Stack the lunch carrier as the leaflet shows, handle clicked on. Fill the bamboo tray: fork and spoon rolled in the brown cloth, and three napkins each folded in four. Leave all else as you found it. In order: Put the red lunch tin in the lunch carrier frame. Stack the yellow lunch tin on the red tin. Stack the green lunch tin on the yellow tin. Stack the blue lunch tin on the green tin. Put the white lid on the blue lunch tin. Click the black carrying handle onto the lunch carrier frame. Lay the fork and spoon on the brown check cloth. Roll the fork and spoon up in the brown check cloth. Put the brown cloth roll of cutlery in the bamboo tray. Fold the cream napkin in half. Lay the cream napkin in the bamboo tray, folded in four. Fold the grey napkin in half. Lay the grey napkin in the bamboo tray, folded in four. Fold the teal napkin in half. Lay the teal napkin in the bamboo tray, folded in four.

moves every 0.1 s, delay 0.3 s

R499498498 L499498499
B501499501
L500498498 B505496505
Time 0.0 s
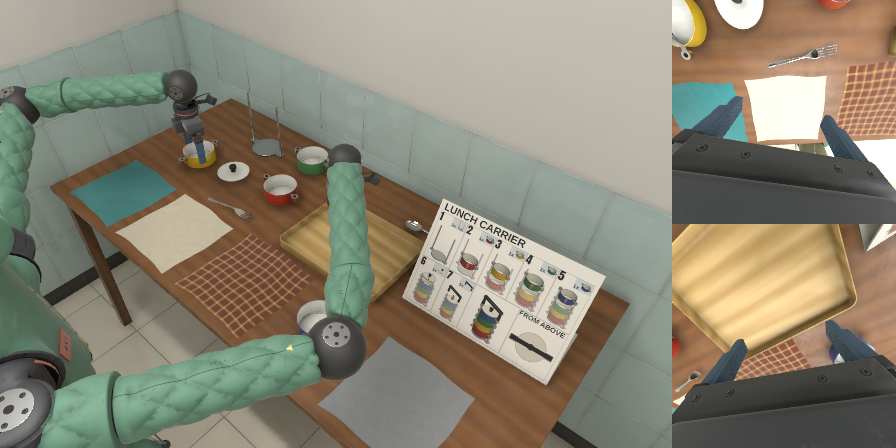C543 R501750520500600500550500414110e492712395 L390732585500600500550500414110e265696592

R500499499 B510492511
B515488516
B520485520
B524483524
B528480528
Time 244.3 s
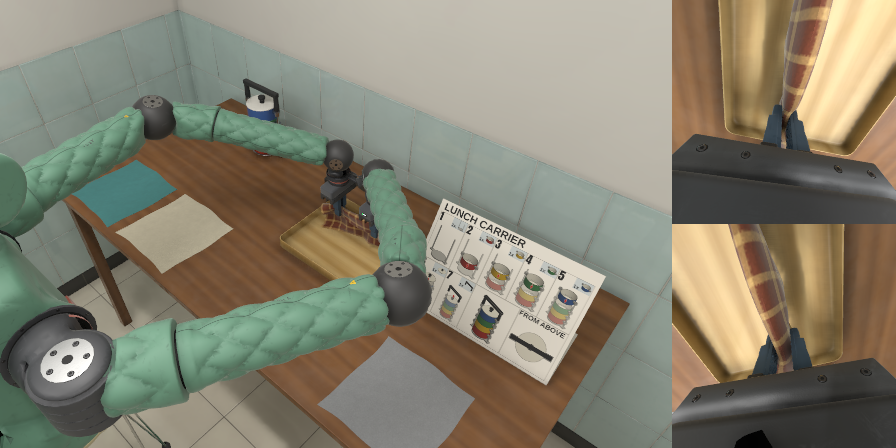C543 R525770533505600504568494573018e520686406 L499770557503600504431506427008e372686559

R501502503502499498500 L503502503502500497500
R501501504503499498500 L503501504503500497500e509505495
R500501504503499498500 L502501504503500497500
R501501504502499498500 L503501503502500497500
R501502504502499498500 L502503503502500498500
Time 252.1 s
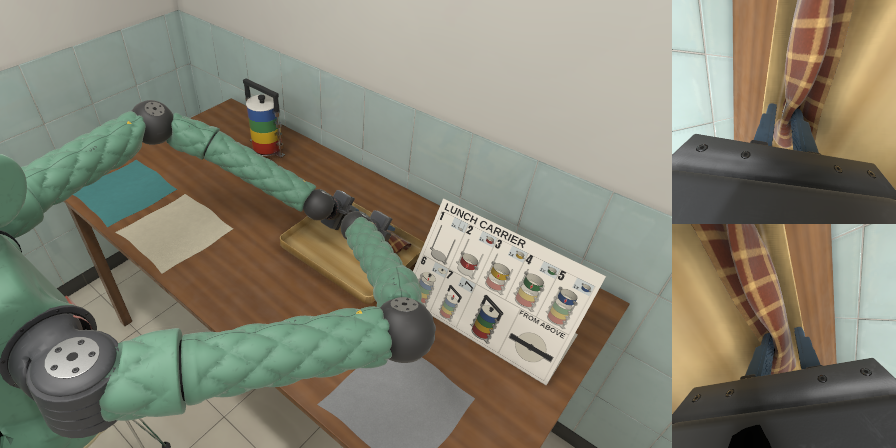C543 R536782545549567556546425548030e522700395 L509783569549567555453574452022e369690561

R490486490 L490487491e501496500
R491486490 L490487491e500496501
R490487491 L490487490e499497500
R490488491 L490488490
R491489490 L490489492
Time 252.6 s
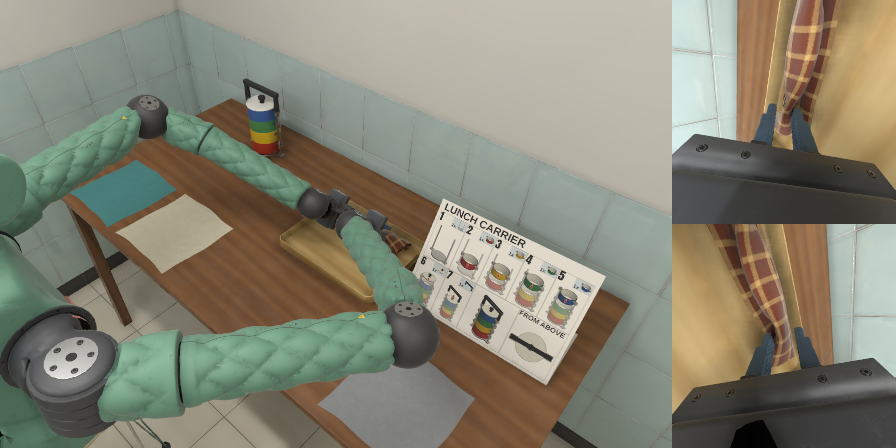C543 R531777541549567556546425548030e523697391 L505777565549567556453574452022e366685563

R492489491499500500500 L489489494499500500500
R492490492498500501500 L488490496498500501500
R492491492496500503500 L488493496497500503500
R493493492495500504500 L487494497496500504500
R494494492495499504500 L487494498495500504500
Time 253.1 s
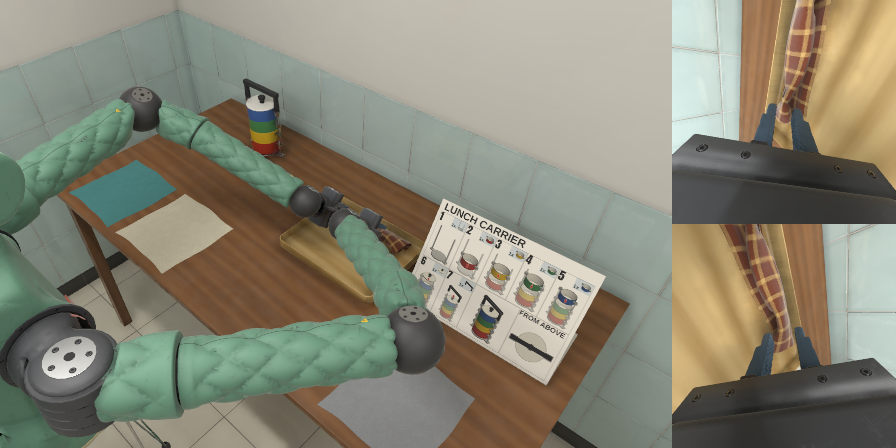C543 R527771536549567556546426549030e524694387 L500771560549568555453574451022e361681565

R494495492495499504500 L487495500495500504500e497496501
R494494492496500504500e499492505 L487495500495500504500e503499499
R493494492495500504500e499492506 L487495499495499504500e497498501
R494493493495500504500 L487495500495500504500
R494494493495500504500 L487495500495500504500
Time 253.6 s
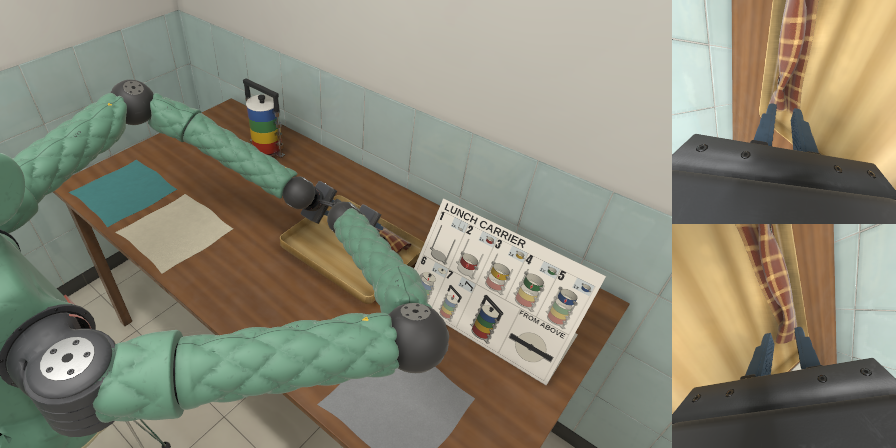C543 R524769532544574550551433554030e525690385 L494769559545574550449567446022e358677566

R494494493495500504500 L487495500495500504500
R494494493495500504500 L487495499495500504500
R494494492495499504500 L487495500496499504500
R493494492496499504500 L486495500496499504500
R494494493496500503500 L486495499495500504500
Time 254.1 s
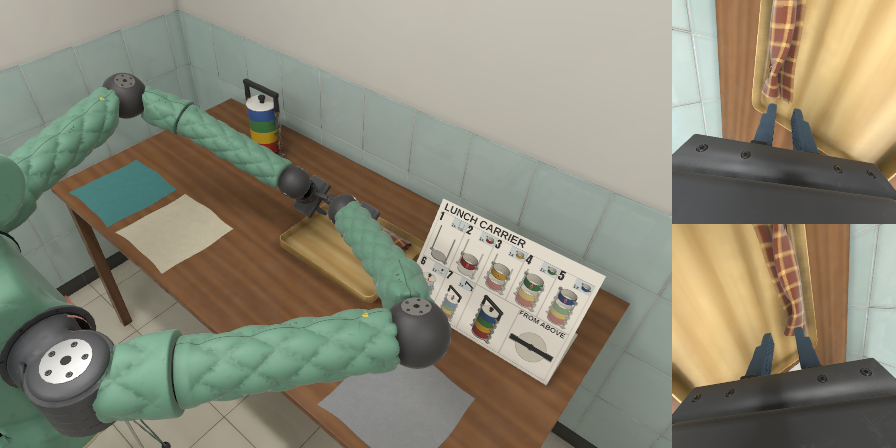C543 R521766527537582543556443560030e525685384 L487767559538583542444556440022e352674568

R494494493495500503500 L487495499495500504500
R493494492495500504500 L487495500495500504500
R494494492495500504500 L486495500495500504500
R494494492495500504500e499497506 L486495500495500504500
R494494492495500504500e499497506 L487495499496500504500
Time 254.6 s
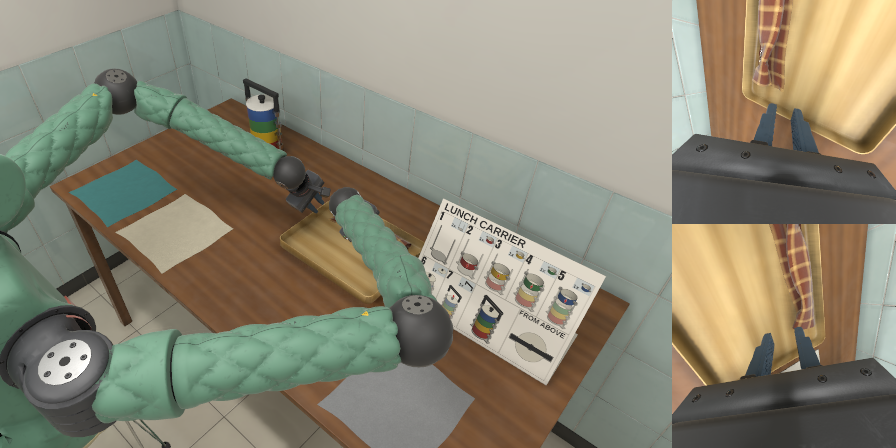C543 R519763523531588536559453565030e525682383 L481765559531588535440547435022e347672570

R494494492495500504500e499498506 L487494499496500504500
R494494492495500504500 L487494500495499504500
R493493493495499504500 L487495500495499504500e498502501
R493493493495499504500 L487496500495500504500e500500500
R494494492495500504500 L487495499495500504500e498504501
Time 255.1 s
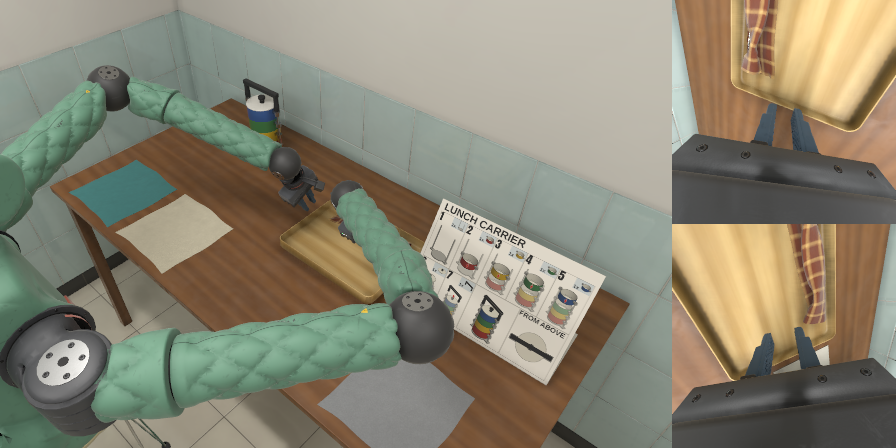C543 R516761519524593528562464569030e525679382 L474763559524593527437536431022e343670571

R494494491495500504500 L486494499496500504500e499505501
R494493492495500504500 L486494500496500504500
R494494493496500503500 L487495500496500504500
R495495494497500503500 L489496500496499503500
R496496495497500502500 L492496500497500502500
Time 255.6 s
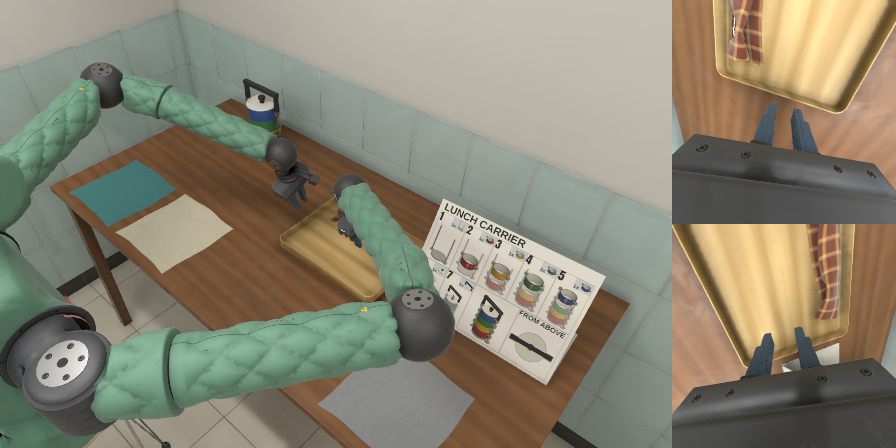C543 R513758515516597519564475573030e525677382 L467761559517597519435525428022e338669573

R497496496497500501500 L494497500498500502500
R497497498 L496497500
hold
L498498499
hold
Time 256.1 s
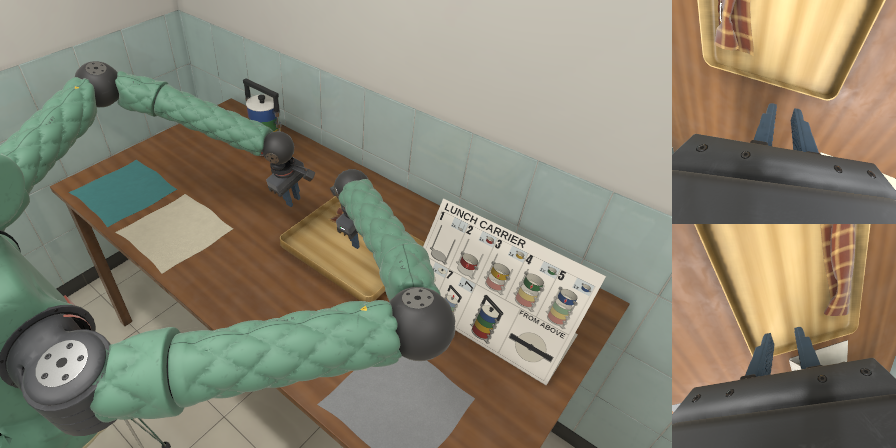C543 R512757512512598513565482574030e525676382 L463760559512598513434518427022e336669573

hold
R497498500 L497499500499500500500
R493498503499498501500 L492499501499498500500
R487498506499496501500 L486499502499496500500
R479498509498494501500 L478498502499494501500
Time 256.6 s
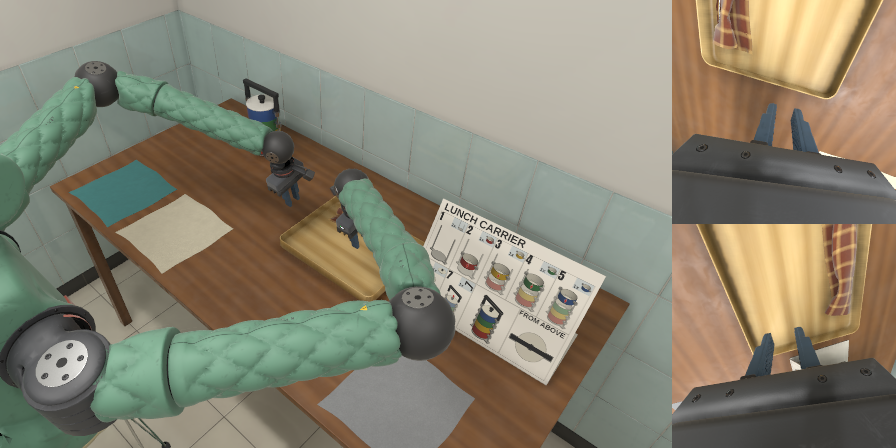C543 R511757512512598513565482574030e525676382 L463759559512598513434518427022e336669573

R473498511497492501500e495501526 L472498501498492501500e485502504
R468497514497490502500e494500531 L465498503497490501500e477502505
R464497517497488502500e493502534 L460499503497489501500e474503505
R461497518496487502500 L457500503497488501500e471503505
R460497518496487502500 L457499503497488501500
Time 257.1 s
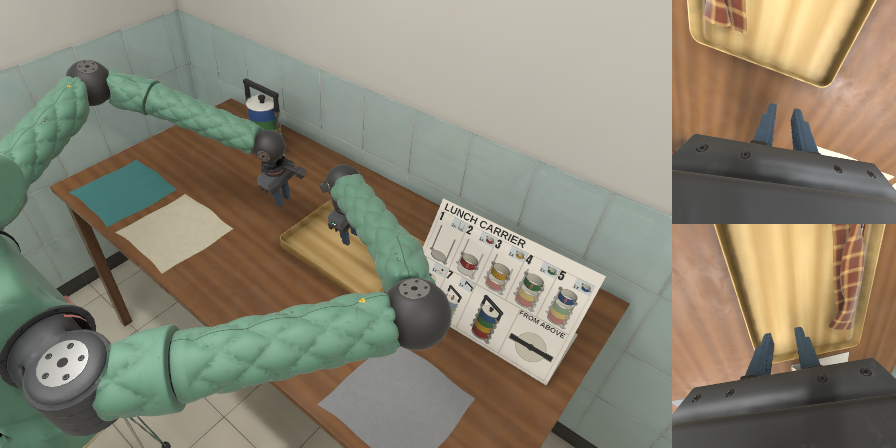C543 R502757516509599511557486581030e523675390 L452759560509599512443515419022e325668576

R462498517496488502500 L458499503497488502500
R461499517496488502500 L458499503497488502500
R463498516497488502500e487504536 L459498503497488502500e468504502
R464498517497487502500e486503537 L459498502497488502500e470502500
R464499517497487502500e485506537 L459498502497488501500e470504499
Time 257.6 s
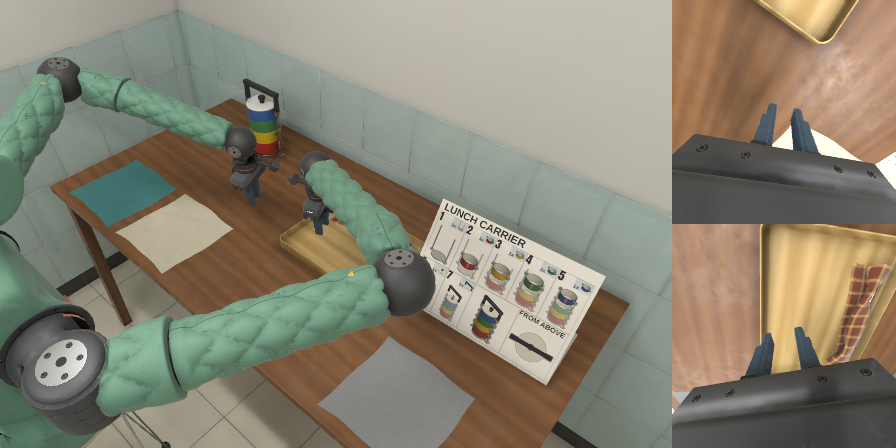C543 R481756527503600505536495593030e518676408 L429760562505600508462509408022e305668578

R463502518498487501500e484510537 L459499502497488501500
R465503519500487500500e484509534 L461499501497488502500
R466504519501486500497e483508533 L462500499497488502500
R465505519500485501500e481510535 L463500497497488501500
R466505519500486500500e481511533 L466501493498487501500
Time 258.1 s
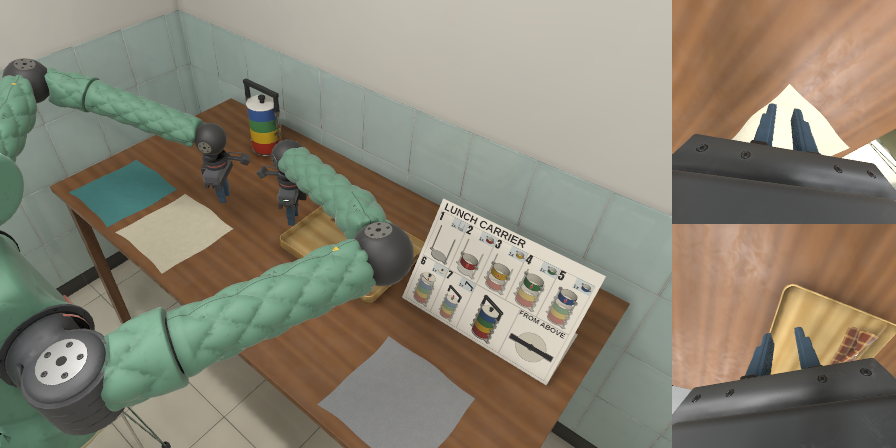C543 R463757536500600500515500599030e512676422 L409760564502600503482504402022e287669577

R467505519501486500500e480512533 L469503490499487501500
R465506519501486500500e479511532 L470505487500486501500
R466504519501486500500e476510534 L472504486500486500500
R465505519500486500500e475511533 L472505485500486500500
R465505520500486500497e475512531 L472505484500486501500
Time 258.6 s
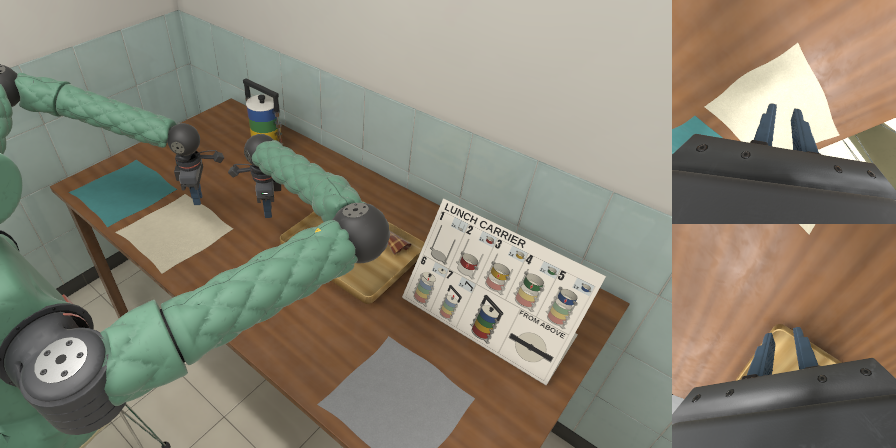C543 R442760549499600500485500599027e501679441 L388761561500600499509499400022e265671574

R466505519501486500500e473512532 L474504484500486501500
R466505519501485500500e472512531 L473505484500486500500
R466505520501486500500e471512530 L473505484500486500500
R466504520501486500500e470511529 L473504484500486500500
R466505519500486500500e469512528 L473505485500486501500
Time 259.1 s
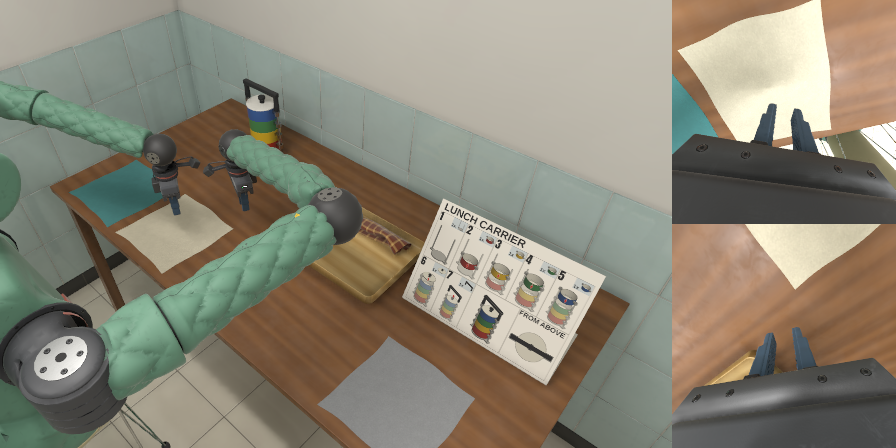C543 R422764560500600500459500591024e488683457 L372765553500600499535499406022e250676569

R465504519500486500500e468513528 L473505485500486501500
R466505519501487500500e466512528 L474505484500486500500
R468510519501488500500 L474506484500486500500
R471512519501491500500 L475506485500487500500
R477514516 L482510489500491500500
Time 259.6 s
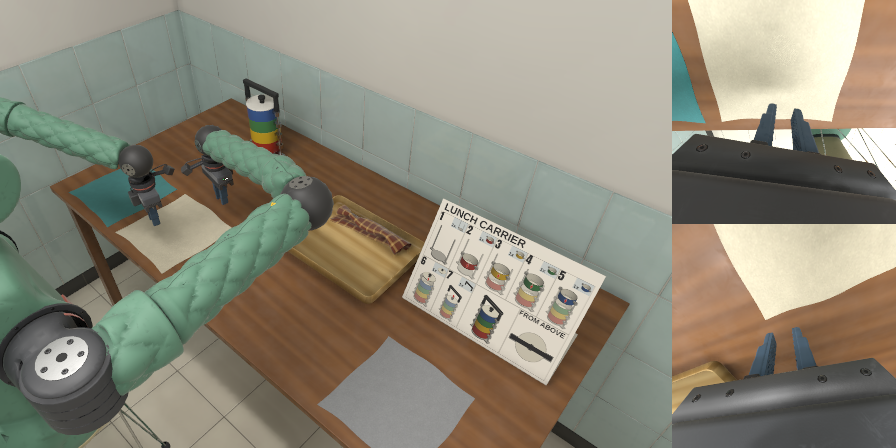C543 R405767571500600500438500578024e476685468 L359768546500600500557500418022e239679564

R482515513500499500500 L491515493500495500500
R488512510 L497516497
R491509507e482510509 L500514498
R496504502e489506505 L500507498
R498500499e491505505
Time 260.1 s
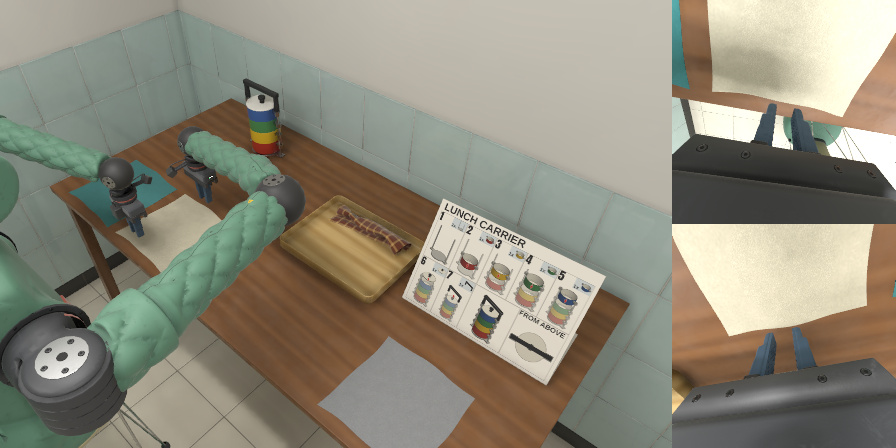C543 R390775581500600499428500569024e460694480 L347775540500600500572499431022e228685558

L500498499500500500500
hold
R501498499
hold
hold
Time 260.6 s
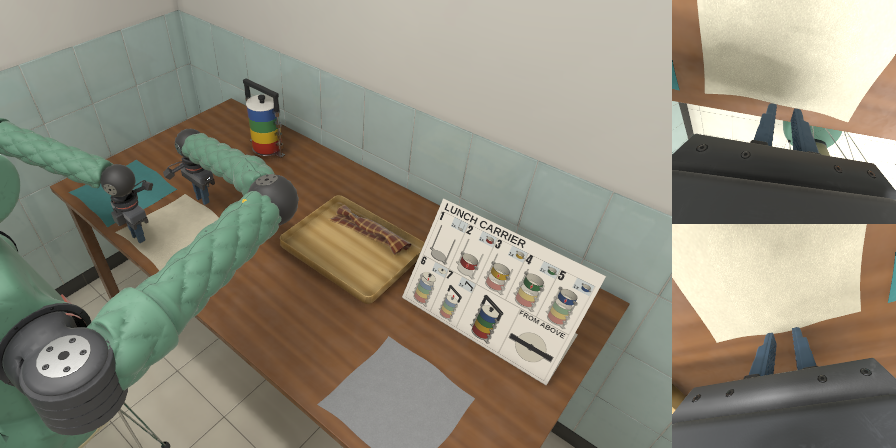C543 R388778583500600500428500569024e458694481 L347778540500600499572500431022e229685559

hold
R501498498 L501498498
R502498497 L502498497
hold
hold
hold
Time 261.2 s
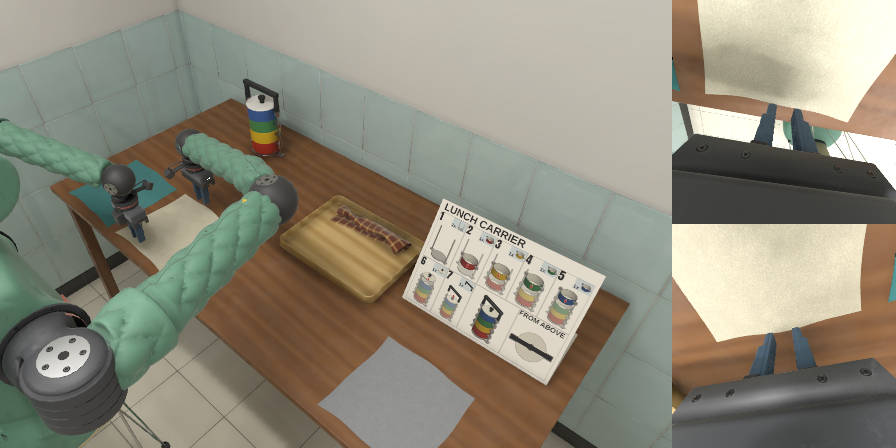C543 R389778583500600500428500569024e459694480 L348778540500600499572499431022e230685559

R499500499 L500500499
R500502499 L500502499
R500505498 L500505499
R501506498 L500506499
R501508498 L500508499
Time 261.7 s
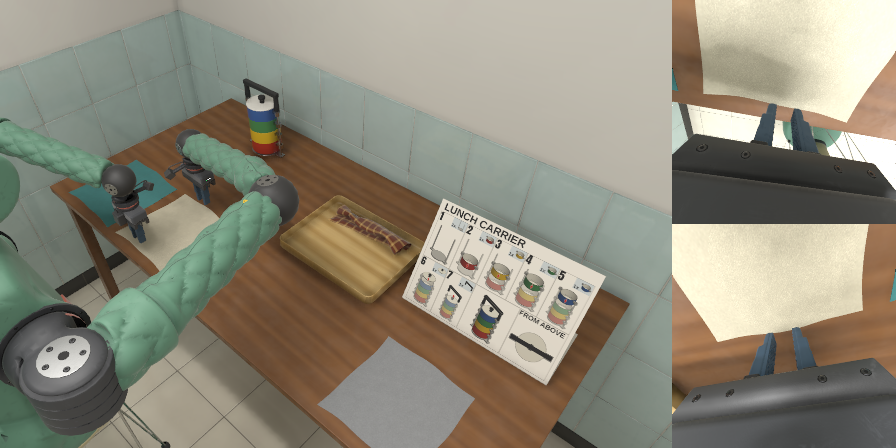C543 R389778583500600500428500569024e459694480 L348779540500600499572499431022e230685559

R501510498 L500510499500501500500e508498504
R500511499 L500511499e509498505
R500510499 L501510499e507503504
R500509498 L500509498
R500507498 L500507499501500500500
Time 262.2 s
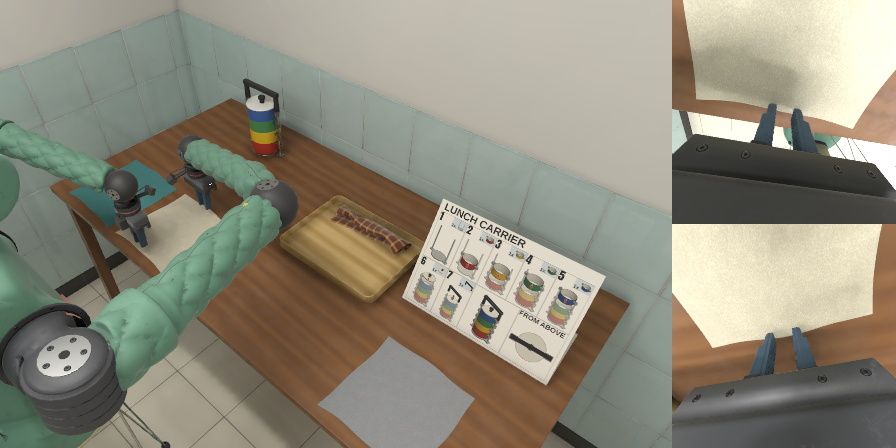C543 R389784582500600500428500569024e459697480 L348784540500600499572499430022e231685560

R500504498 L500504499
R500503498 L500503499e502504502
Le501504502
hold
hold
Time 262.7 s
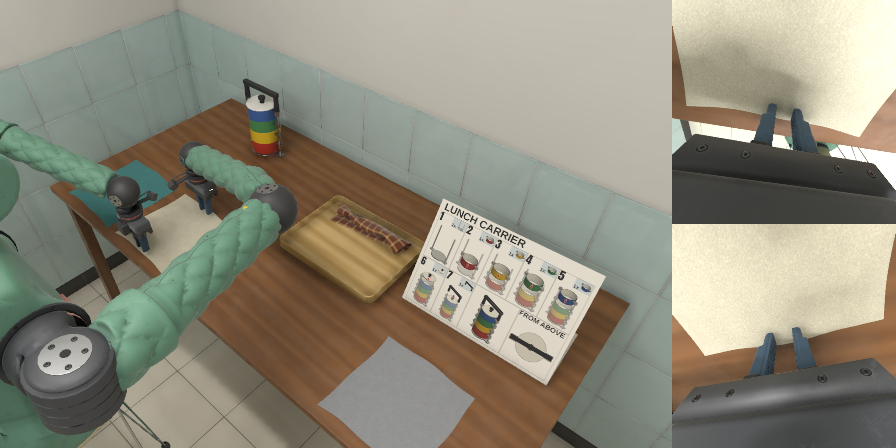C543 R389788582500600500428500569024e458700480 L348788540500600500572500430022e233687561

hold
L500499498
R500500499 L500500498
R500501499 L500500499
R500501499 L500501499
R500501498501501500496 L500501499500500500496
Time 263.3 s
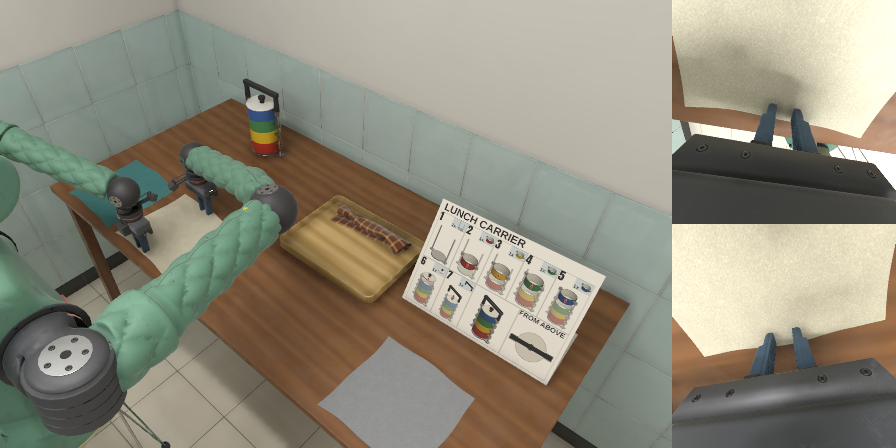C543 R389789582500600500428500569024e458701480 L348789540500600500572500430022e233687561

hold
R500502499
R500502499500500500496 L500501499500500500496
R500501499
R500501499500500501497
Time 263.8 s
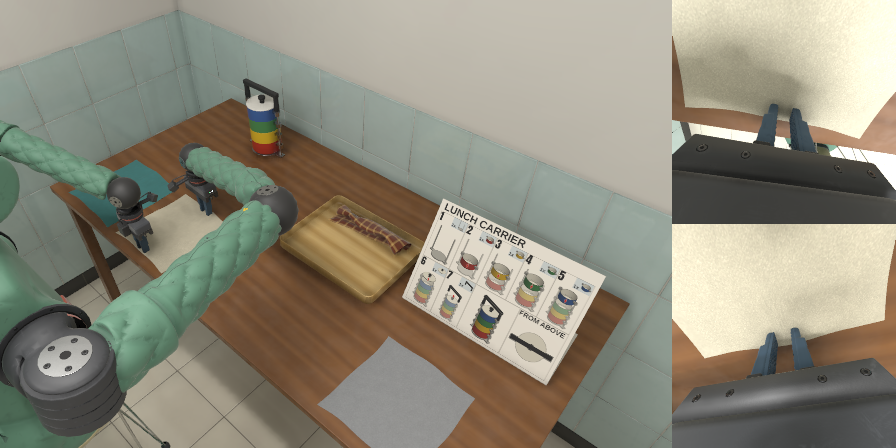C543 R389789582500600501429500570020e458701480 L348789540500600500572500430018e233688561

hold
R501502498500500500500
R500502498500500500496 L500501499500500500496
R500501499
R500501499500500500497 L500501499500500500497
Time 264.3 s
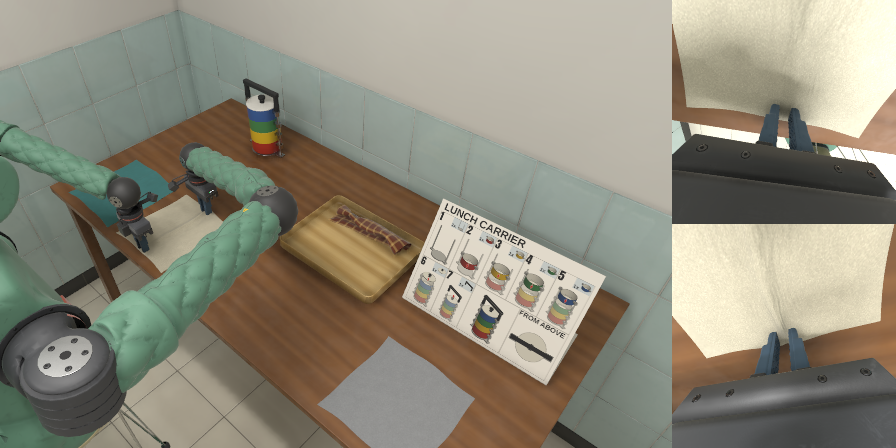C543 R389789582499600500429499570014e458701480 L348789540500600500572500430015e233688561

hold
R500501498500500500497 L500500498500500500497
hold
hold
L500501499
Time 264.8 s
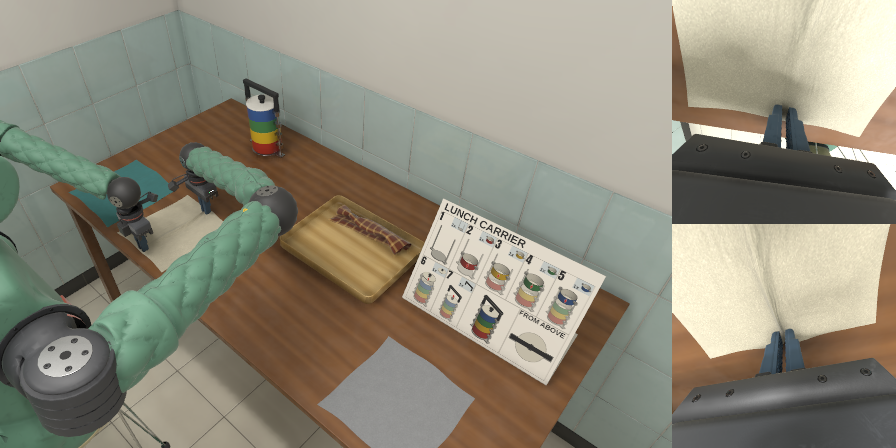C543 R389789582499600500429499570002e458701480 L348789540500600500572500430000e233688561

hold
hold
hold
hold
L500500499
hold
L500501498
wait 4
L500500499
hold
L500501498
hold
hold
hold
R500502498
hold
R500501498
L500500499
hold
L500501498
hold
hold
hold
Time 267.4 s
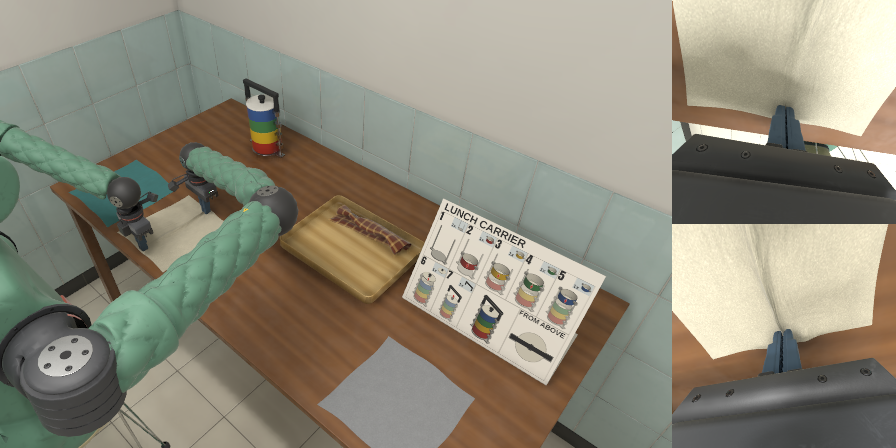C543 R389789582499600500429499570002e458701480 L348789540500600500572500430000e233688561

hold
hold
R501502498
L500500499
R500501498
L500501498
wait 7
L500500499
R500502498
L500501498
R500501498
hold
hold
hold
hold
hold
L500500499
hold
L500501498
hold
hold
hold
L500497499
L500494499
R500502498 L500494498
hold
hold
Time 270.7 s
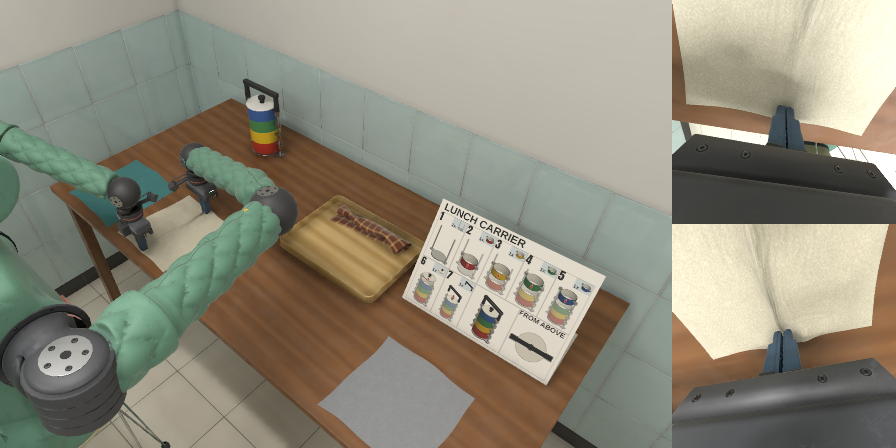C543 R389789582499600500429499570002e458701480 L348789540500600500572500430000e233688561

hold
L500499499500500500534
hold
hold
hold
hold
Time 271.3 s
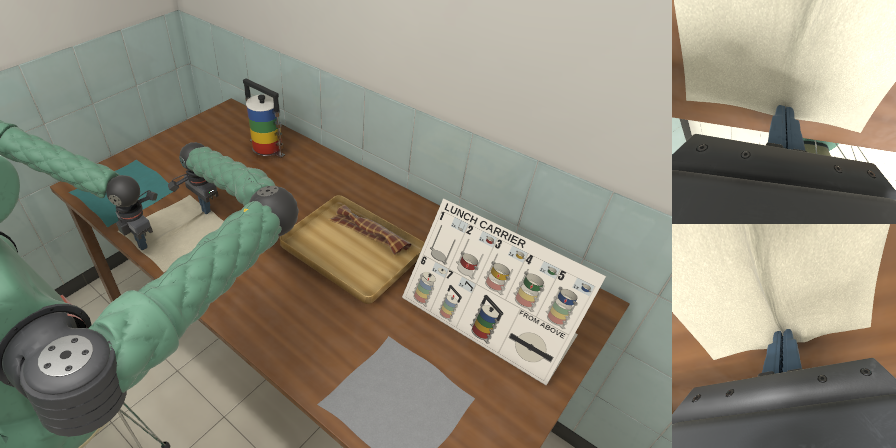C543 R389789582499600500429499570002e458701480 L348788540500600499572500430021e233688561

hold
hold
hold
L500500499501500500500
L500502498
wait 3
L500499499
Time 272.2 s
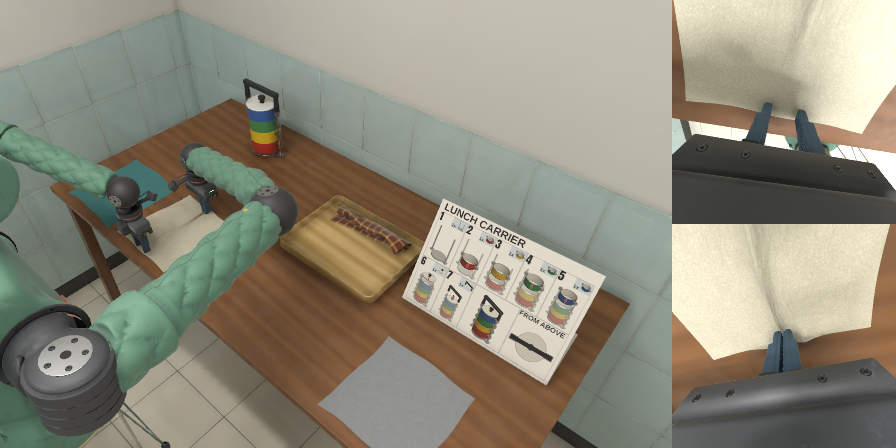C543 R389789582499600500429499570002e458702480 L348789540500600500572500430034e233688561

L500501499
L500502499
L500501499
L500502499500500500496
hold
L500501499
